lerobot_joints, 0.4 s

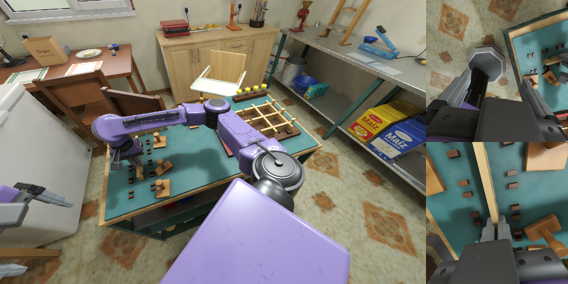R joints 80 33 101 93 -59 -117 131, 522 -107 45, 0 0 -100, -53 -84 0, 9. L joints 159 33 52 116 -9 -95 116, 370 110 250, 0 0 -100, 48 -88 0, 94. Torso joints 671. Base. Head -52 52. Camera 96 -60 561, 38 -49 -78, -79 -61 0
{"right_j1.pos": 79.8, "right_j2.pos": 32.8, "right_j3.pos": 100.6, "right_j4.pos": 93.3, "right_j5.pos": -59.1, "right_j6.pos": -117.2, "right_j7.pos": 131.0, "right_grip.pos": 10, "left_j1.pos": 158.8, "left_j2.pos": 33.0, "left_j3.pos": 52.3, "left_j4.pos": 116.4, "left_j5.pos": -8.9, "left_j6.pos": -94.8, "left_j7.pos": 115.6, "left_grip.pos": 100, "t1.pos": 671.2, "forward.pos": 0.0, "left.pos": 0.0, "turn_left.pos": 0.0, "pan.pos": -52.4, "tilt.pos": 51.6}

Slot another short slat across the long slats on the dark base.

{"right_j1.pos": 89.0, "right_j2.pos": 39.7, "right_j3.pos": 101.4, "right_j4.pos": 99.7, "right_j5.pos": -45.1, "right_j6.pos": -125.3, "right_j7.pos": 136.4, "right_grip.pos": 0, "left_j1.pos": 158.8, "left_j2.pos": 32.9, "left_j3.pos": 52.3, "left_j4.pos": 116.4, "left_j5.pos": -8.8, "left_j6.pos": -94.9, "left_j7.pos": 115.7, "left_grip.pos": 100, "t1.pos": 671.0, "forward.pos": 0.0, "left.pos": 0.0, "turn_left.pos": 0.0, "pan.pos": -52.3, "tilt.pos": 51.6}
